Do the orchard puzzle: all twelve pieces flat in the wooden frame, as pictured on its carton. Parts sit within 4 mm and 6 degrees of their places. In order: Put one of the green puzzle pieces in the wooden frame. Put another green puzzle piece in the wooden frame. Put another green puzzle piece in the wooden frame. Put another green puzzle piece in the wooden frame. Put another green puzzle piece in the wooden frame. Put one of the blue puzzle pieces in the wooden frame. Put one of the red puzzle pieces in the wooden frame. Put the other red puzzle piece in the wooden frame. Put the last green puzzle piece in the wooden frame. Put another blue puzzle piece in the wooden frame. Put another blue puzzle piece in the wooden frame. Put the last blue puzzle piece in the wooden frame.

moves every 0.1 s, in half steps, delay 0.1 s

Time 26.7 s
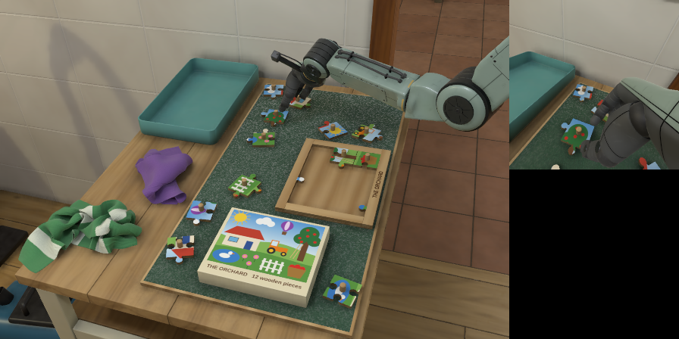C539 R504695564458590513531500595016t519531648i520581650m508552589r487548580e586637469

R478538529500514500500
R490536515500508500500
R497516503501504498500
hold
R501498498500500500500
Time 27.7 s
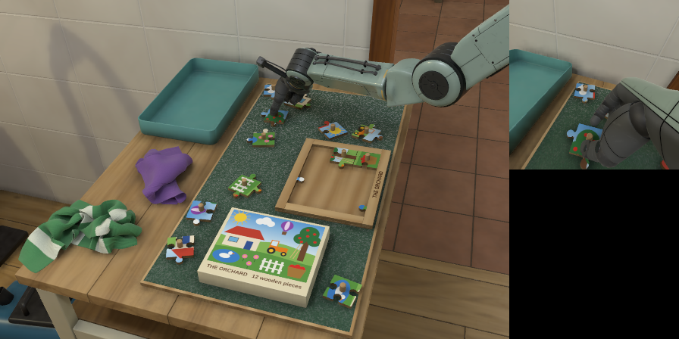C539 R501702568459590516537500593014t520533648i521579650m508552589r487548580e579630474

R500518500i500496500
R501514498t500503500i500496500
Rt500503500i501496500
Rt500503500i501496500
Rt500503500i501496500
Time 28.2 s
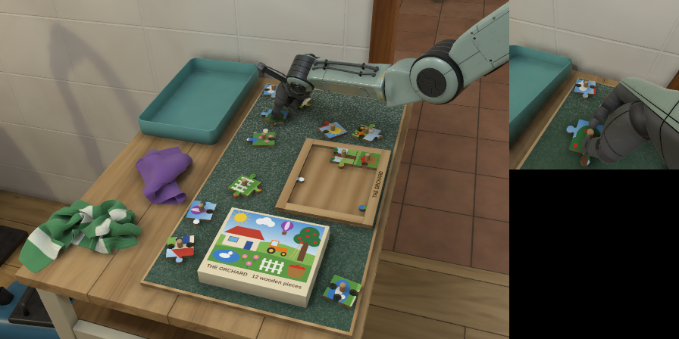C539 R501705568459590516538500593006t520537648i521573650m508552589r487548580e578629475

R500500500t500503500i500496500
Rt500503500i500496500
Rt500503500i500496500
Rt499501500
Rt500502499i501497499
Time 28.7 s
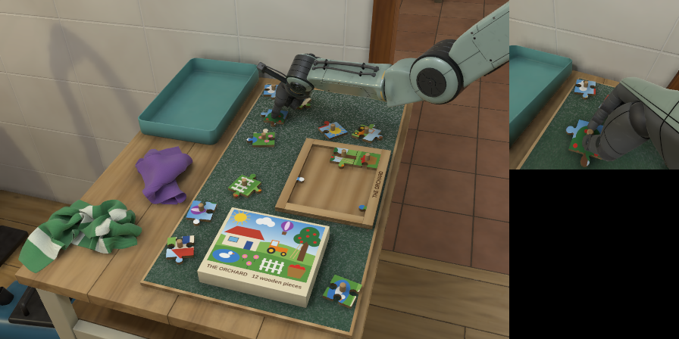C539 R501705568459590516538500593001t520540649i522569651m508552589r487548580e578629475

R500500500t500506498i501494497m500500497r500500497
R500498500t501510497i501491496m500500496r500500496
R500482500500496500500i501492497m500500496
R500462500500492500500m500500496r500500497
R506454492500484500500m500500496r500500497
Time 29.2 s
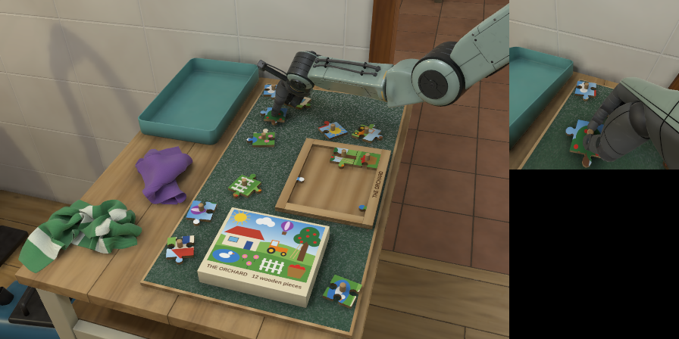C539 R501701568459590515535500594000t519541648i522567649m508552584r487548575e580631474

R515458479500472500500m500500496r500500497
R522466468500466500500m500500496r500501497
R525476458500460500500
R531490448499452502500m500500497r500501497
R535498443499450502500
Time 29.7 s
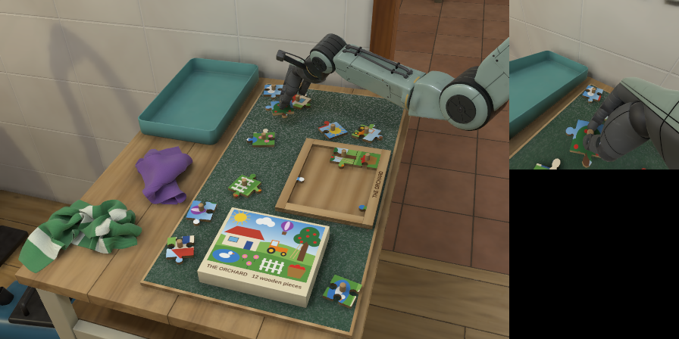C539 R507693557457590500501500600000t519541648i522567649m508553578r487550571e595642465

R534498445499450502500t502508498m500501498r500501497
R534500445499450502500
R534502445499448502500
R534502442500446500500m500501499r500501499
R532500441500446500500
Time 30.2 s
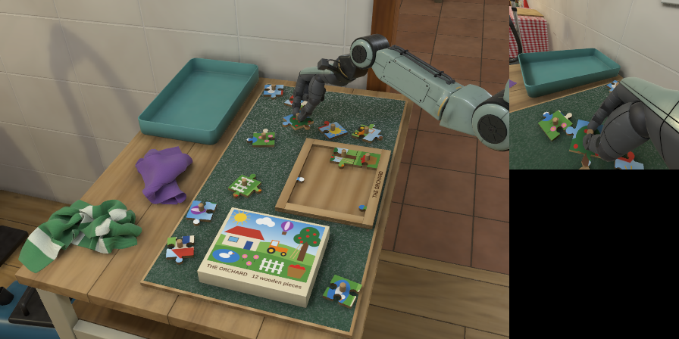C539 R517692541462590481454499589000t520541648i522567649m508554576r486551567e608648458

R532502441497446500500
R532504444497444500500
R530510449497446500500
R525518455497452500500
R519528466497462500500
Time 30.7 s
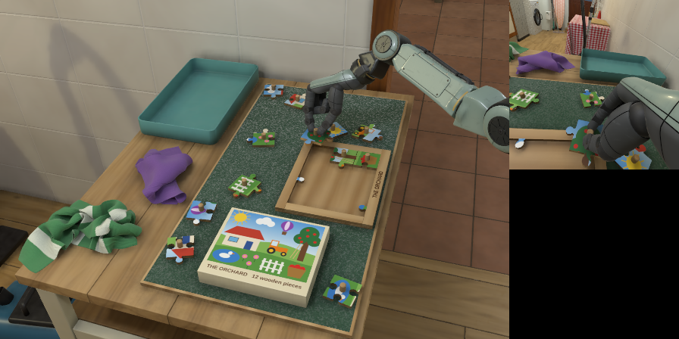C539 R525694525475590465417499556001t520541648i522567649m508555576r486551567e611648458

R508536481498474499500
R502534494498484499500
R500518500
hold
hold
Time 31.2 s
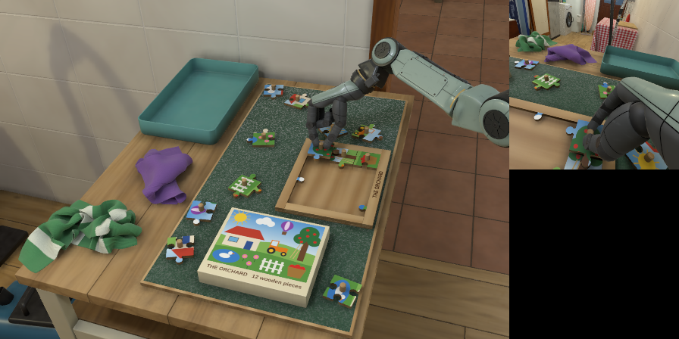C539 R527701523481590461410500544001t520541648i522567649m508555576r486551567e610647461

hold
R500500500500502497500
R499502502500504494500
R499506502500506494500
R499510502
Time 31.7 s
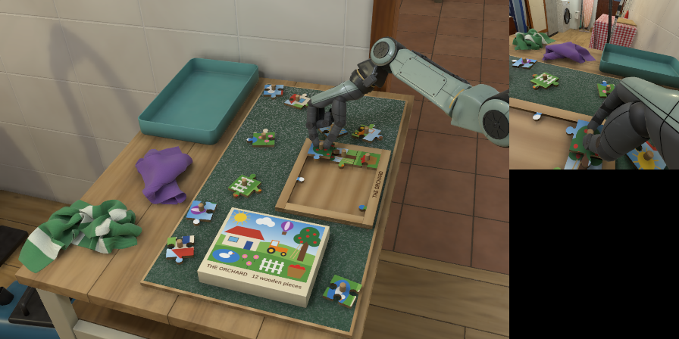C539 R527701523482591462412503547001t520541648i522567649m508555576r486551567e610647461

R500510500
R500510500
R502510501
hold
R500502500
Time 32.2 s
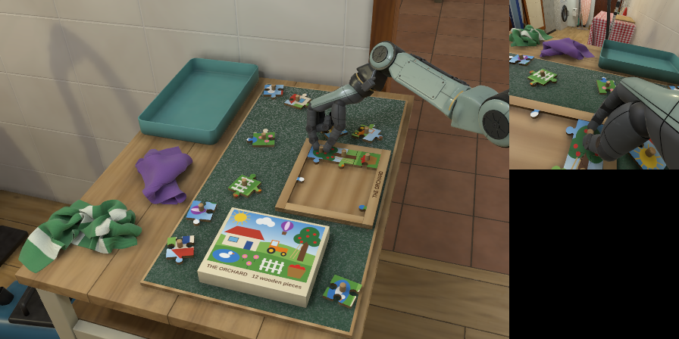C539 R527704523482591462412503547001t520541648i522567649m508555576r486551567e610647461

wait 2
Rt501507498i501494498
R500502500t500503499i500498499
R500500500t500499500i500501500
hold
R500498500t500499500
R500494500t500499500i500501500
R498476499501494498500t500497500i499503500
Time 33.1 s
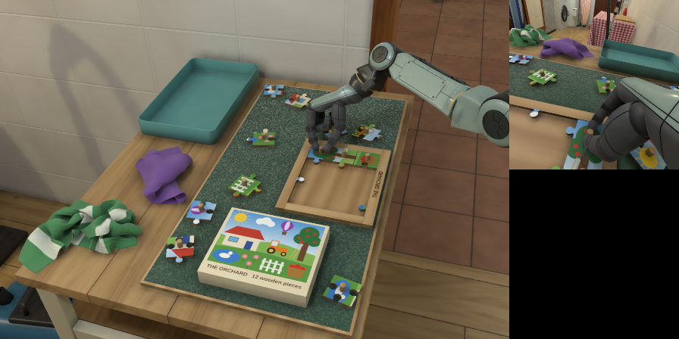C539 R527703523483591462412503547004t519539648i522569650m508555576r486551567e610647461

R493458496504486498500t500493500i499508500m500500502r500499503
R476456488511474496500t500493500i499510500m500498508r500497507
R461468478516462493500m500499505r500498509
R452480473521452494500m499499507r500499507
R448490469521448497500m499500506r500500505
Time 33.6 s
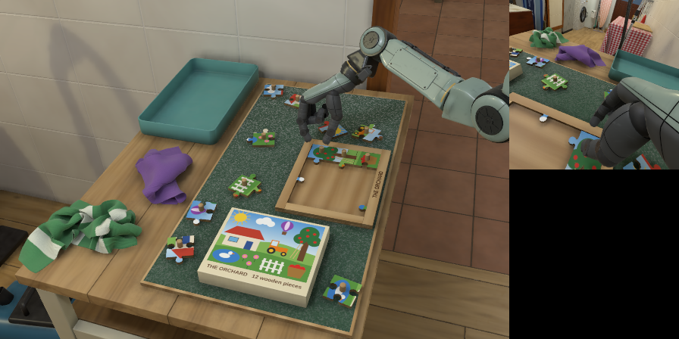C539 R521695520494595469403503525015t519532648i521580650m508553582r487549575e603644465

R451494468523448498500t500500501m500500506
R453496468524448502500m500500503r500500502
R453498468523448504500m500500502
R456500468522450505500
R457500471521450510500
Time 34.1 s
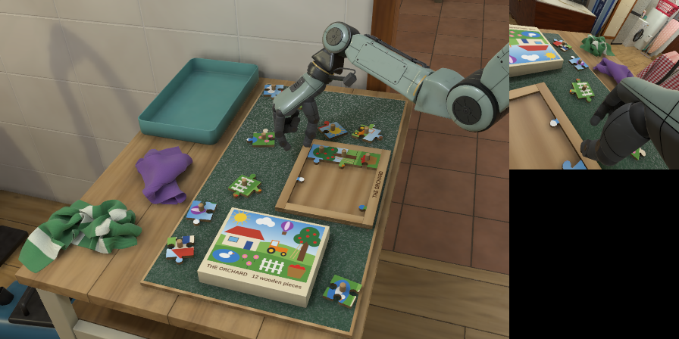C539 R508694512505600491403502475016t519532649i521580650m508552589r487549579e592640467

R459500471521448513500
R459498471520448514500
R459500471518450516500
R458498472517450517500
R459500471514448517500
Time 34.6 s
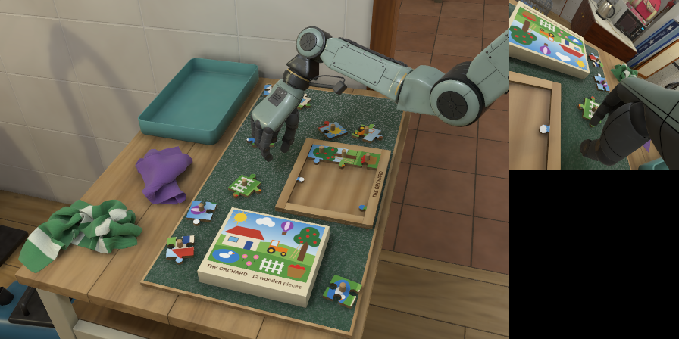C539 R496694504491599511427501432016t519532649i521580650m508552589r487549579e584636467

R461502472513448519500
R460504473512450520500
R461506475509454521500
R463512476506460518500
R469526481504472514500
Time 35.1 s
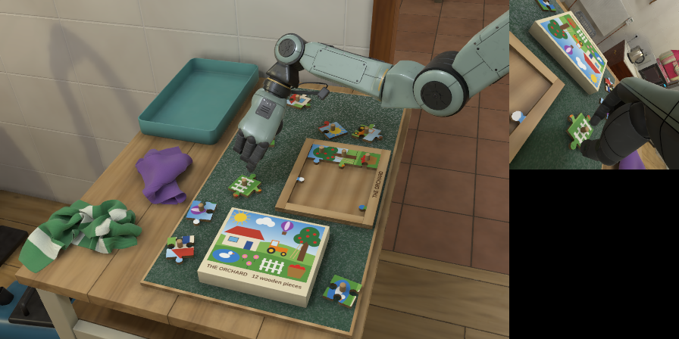C539 R483695497468594512466500406016t519532649i521580650m508552589r487549579e575630470

R476536488502482510500
R490524494
hold
R501500498500500500500
hold
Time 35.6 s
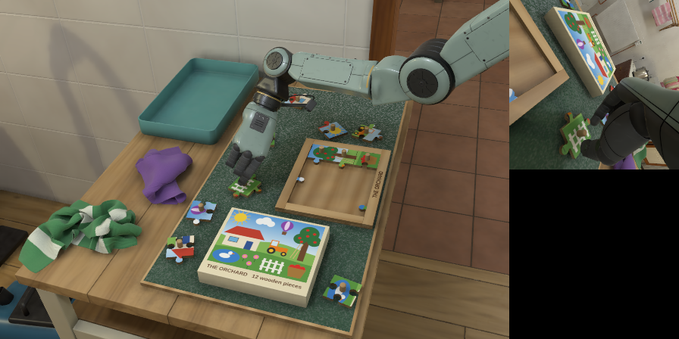C539 R479700494461592509477500403016t519532649i521580650m508552589r487549579e572627471

R500500500
Rt500503500
R500510500t500506500i500497501
R500518500t500506500
R500518500t500506500i500496500
